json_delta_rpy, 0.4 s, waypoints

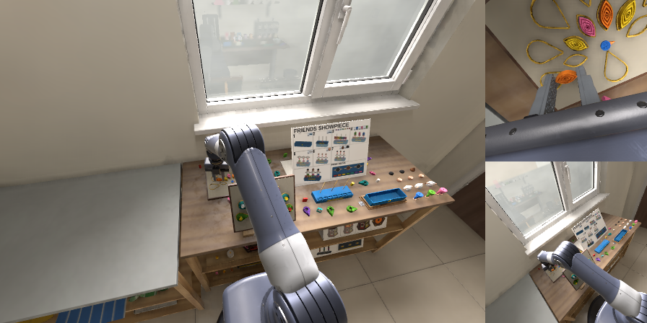R 637 148 61, 0 0 -100, -21 -98 0, 30. Base. Camera 22 139 785, 69 -12 -71, -17 -98 0

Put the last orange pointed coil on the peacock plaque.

{"arm": {"position": {"x": 1.7, "y": -16.8, "z": -13.8}, "rotation": {"roll": 0.0, "pitch": -0.1, "yaw": -1.6}, "grip": 0.22}}
